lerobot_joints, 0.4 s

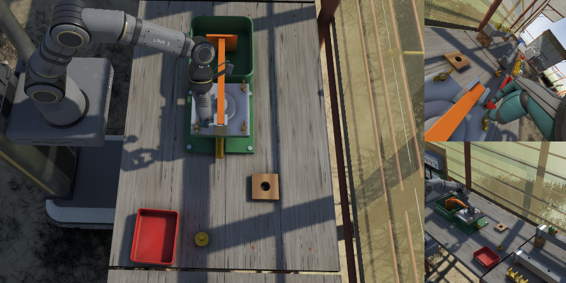R joints -6 25 -2 95 -39 69 111, 498 -71 156, 0 0 -100, 0 -100 0, 4, tips 13 28 104, 13 52 105, 5 37 58. Torso joints 524. Base. Camera 531 -585 1224, -1 39 -92, 100 2 0
{"j1.pos": -6.3, "j2.pos": 24.7, "j3.pos": -2.0, "j4.pos": 94.8, "j5.pos": -39.0, "j6.pos": 69.0, "j7.pos": 111.4, "grip.pos": 5, "thumb_x.pos": 12.9, "thumb_y.pos": 27.6, "thumb_z.pos": 104.4, "index_x.pos": 12.9, "index_y.pos": 51.7, "index_z.pos": 105.4, "middle_x.pos": 5.3, "middle_y.pos": 36.7, "middle_z.pos": 57.8, "t1.pos": 523.5, "forward.pos": 0.0, "left.pos": 0.0, "turn_left.pos": 0.0}

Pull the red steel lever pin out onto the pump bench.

{"j1.pos": -8.1, "j2.pos": 8.4, "j3.pos": -2.4, "j4.pos": 118.5, "j5.pos": -41.2, "j6.pos": 64.3, "j7.pos": 117.6, "grip.pos": 0, "thumb_x.pos": 14.6, "thumb_y.pos": 40.4, "thumb_z.pos": 99.8, "index_x.pos": 15.0, "index_y.pos": 38.5, "index_z.pos": 101.1, "middle_x.pos": 5.3, "middle_y.pos": 36.7, "middle_z.pos": 53.9, "t1.pos": 523.5, "forward.pos": 0.1, "left.pos": 0.0, "turn_left.pos": 0.0}
